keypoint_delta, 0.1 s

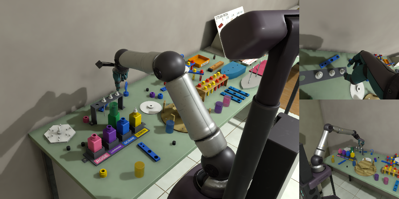R -118 736 1189, 0 100 0, -22 1 98, 11, tips 15 28 124, 15 66 126, 7 43 74, -10 40 66, -22 39 60. Base. Camera 880, 3 56 83, 100 -5 0

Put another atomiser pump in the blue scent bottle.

R499505501501499496499499505t500500500i500500500m500500500l500500499
